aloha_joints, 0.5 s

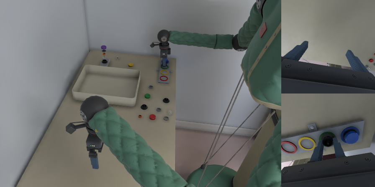R joints -12 41 7 103 42 -99 3, 501 -599 847, -12 0 -99, 0 -100 0, 29. L joints 47 57 -54 108 68 -94 43, 716 368 1075, 0 0 -100, 0 -100 0, 110. Torso joints 916. Base. Camera 543 867 1803, 6 -75 -65, -99 -12 4
[0.818, 0.995, -0.944, 1.878, 1.193, -1.645, 0.742, 1.00, -0.216, 0.719, 0.130, 1.802, 0.739, -1.726, 0.055, 0.26, 0.916, 0.000, 0.000, 0.000]

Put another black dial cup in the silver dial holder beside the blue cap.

[0.817, 0.996, -0.944, 1.879, 1.193, -1.645, 0.742, 1.00, -0.217, 0.718, 0.130, 1.805, 0.739, -1.727, 0.057, 0.14, 0.916, 0.000, 0.000, 0.000]
